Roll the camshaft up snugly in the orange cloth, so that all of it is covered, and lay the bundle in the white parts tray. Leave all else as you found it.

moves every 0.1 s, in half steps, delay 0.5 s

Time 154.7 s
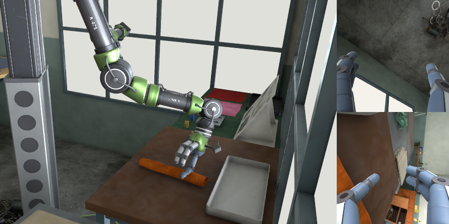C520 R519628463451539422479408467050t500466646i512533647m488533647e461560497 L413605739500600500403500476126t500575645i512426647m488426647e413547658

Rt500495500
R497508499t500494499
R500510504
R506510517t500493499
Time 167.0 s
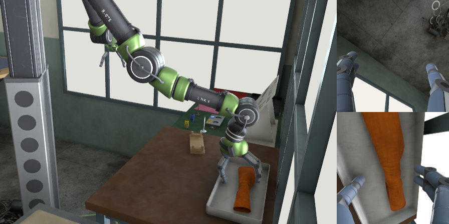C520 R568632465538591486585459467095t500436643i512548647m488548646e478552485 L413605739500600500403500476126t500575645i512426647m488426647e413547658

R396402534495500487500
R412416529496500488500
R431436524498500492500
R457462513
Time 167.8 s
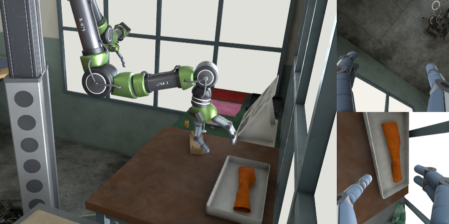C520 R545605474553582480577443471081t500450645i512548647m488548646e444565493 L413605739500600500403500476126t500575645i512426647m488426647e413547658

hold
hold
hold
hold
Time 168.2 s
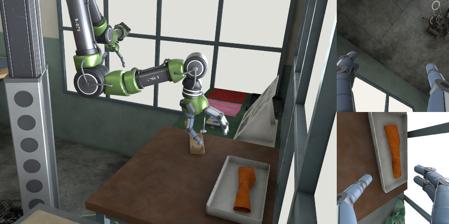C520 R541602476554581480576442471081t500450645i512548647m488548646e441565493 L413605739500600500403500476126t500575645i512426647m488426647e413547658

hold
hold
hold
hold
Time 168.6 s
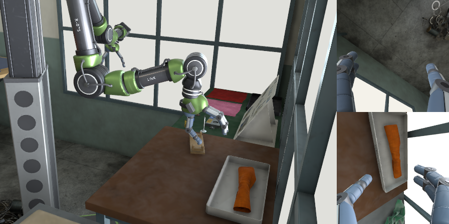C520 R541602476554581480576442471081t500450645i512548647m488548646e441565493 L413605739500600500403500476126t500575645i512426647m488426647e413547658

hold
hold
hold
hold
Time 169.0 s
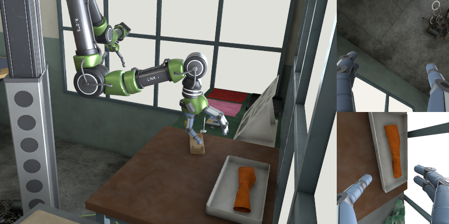C520 R541602476554581480576442471081t500450645i512548647m488548646e441565493 L413605739500600500403500476126t500575645i512426647m488426647e413547658

hold
hold
hold
hold
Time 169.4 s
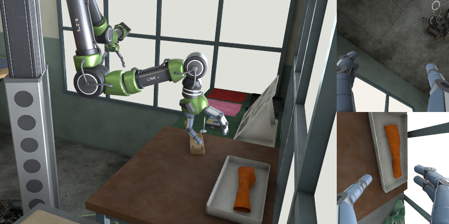C520 R541602476554581480576442471081t500450645i512548647m488548646e441565493 L413605739500600500403500476126t500575645i512426647m488426647e413547658

done
